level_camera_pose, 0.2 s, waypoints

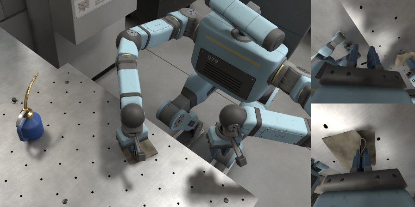R 13 965 624, 2 100 1, -87 3 -49, 3. L 294 888 579, 0 100 0, -99 0 -15, 26. Camera 1864, 8 76 65, 100 -10 0
R503741406502600501413503451003 L573722395500600500401500485026

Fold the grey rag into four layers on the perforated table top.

R502742405500600499413500451024
